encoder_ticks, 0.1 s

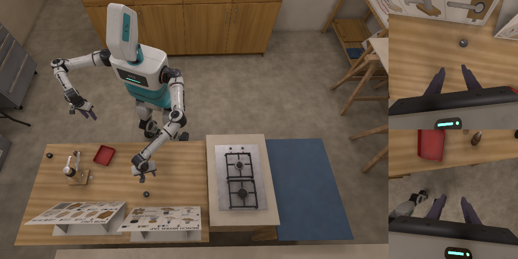R joints 87 58 -81 117 92 -97 52, 398 -250 979, 0 0 -100, 12 -99 0, 50. L joints 96 32 -107 56 102 -82 60, 603 296 934, 0 0 -100, 61 -79 0, 53. Torso joints 383. Base. Camera 848 717 2258, -43 -19 -88, -38 93 -2
3038,2710,1130,3379,3094,944,2639,50,3143,2410,827,2681,3211,1119,2731,53,383,0,0,2048

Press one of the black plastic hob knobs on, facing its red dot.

3037,2708,1130,3376,3093,944,2638,51,3141,2406,827,2674,3212,1118,2728,53,383,32,0,2048
